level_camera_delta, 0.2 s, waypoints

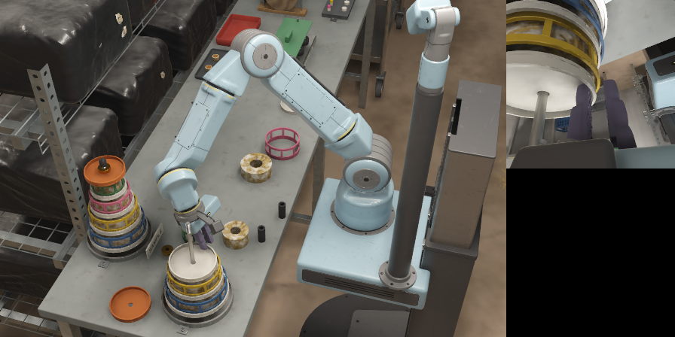R -151 1233 1090, 26 95 -15, 54 -1 84, 13. Base. Camera 1382, -2 68 74, 100 3 0

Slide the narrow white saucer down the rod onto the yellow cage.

R500500499 B500500500
